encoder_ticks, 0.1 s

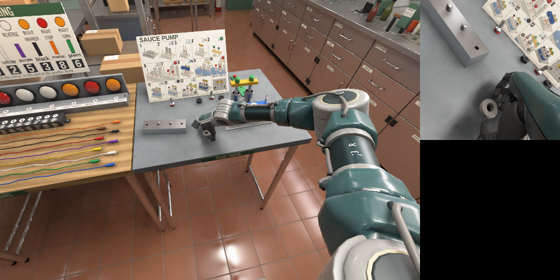R joints 78 48 -106 78 58 -33 48, 655 -244 852, 0 2 -100, 100 8 0, 27, tips 16 17 106, 16 76 107, 6 44 75, -10 40 66, -21 39 60. Torso joints 747. Base. Head -23 49. Camera 126 -35 1466, 61 -26 -75, -39 -92 0
2936,2590,837,2934,2704,1673,2599,27,16,17,106,16,76,107,6,44,75,-10,40,66,-21,39,60,747,0,0,2048,1787,2602

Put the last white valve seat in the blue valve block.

2936,2591,837,2934,2704,1672,2599,15,17,28,106,17,65,107,6,44,75,-10,40,66,-21,39,59,747,0,0,2048,1786,2601
